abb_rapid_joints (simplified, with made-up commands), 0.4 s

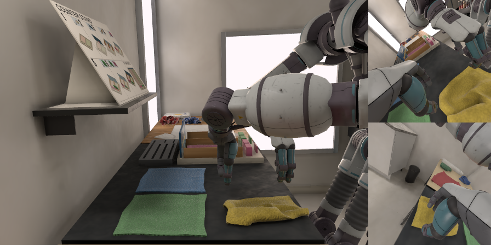R joints 68 10 -86 114 48 -64 10, 354 295 93, 0 1 -100, 0 100 1, 52, tips 21 22 153, 30 94 155, 6 95 154. L joints 43 68 -39 105 103 -70 -70, 536 350 111, 1 0 -100, 1 100 0, 50, tips 21 -23 153, 30 -93 155, 6 -93 155. Torso joints 528. Base. Camera 597 1208 434, 7 -98 -18, -100 -7 -4
T_ROB_R: MoveAbsJ [67.6,10.1,-86.1,114.1,47.5,-64.2,10.0], v10, fine, tool0;
T_ROB_R: g_MoveTo 52.2;
T_ROB_R: Set_thumb [21.0,21.9,153.2];
T_ROB_R: Set_index [29.8,94.4,154.7];
T_ROB_R: Set_middle [5.8,94.6,154.4];
T_ROB_L: MoveAbsJ [43.4,68.0,-39.2,105.5,103.1,-70.0,-69.6], v10, fine, tool0;
T_ROB_L: g_MoveTo 49.8;
T_ROB_L: Set_thumb [21.2,-22.9,153.2];
T_ROB_L: Set_index [29.9,-92.8,154.7];
T_ROB_L: Set_middle [5.6,-93.4,154.9];
Set_torso [527.6];
Set_base [0.0,0.0,0.0];

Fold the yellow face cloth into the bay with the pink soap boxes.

T_ROB_R: MoveAbsJ [67.6,10.7,-86.1,114.7,47.7,-64.3,9.9], v20, fine, tool0;
T_ROB_R: g_MoveTo 52.5;
T_ROB_R: Set_thumb [21.2,21.6,153.2];
T_ROB_R: Set_index [29.8,94.5,154.7];
T_ROB_R: Set_middle [5.9,94.8,154.4];
T_ROB_L: MoveAbsJ [43.3,67.7,-39.4,105.7,102.7,-69.8,-69.2], v20, fine, tool0;
T_ROB_L: g_MoveTo 50.0;
T_ROB_L: Set_thumb [21.3,-22.6,153.2];
T_ROB_L: Set_index [29.9,-92.5,154.7];
T_ROB_L: Set_middle [5.6,-93.5,154.9];
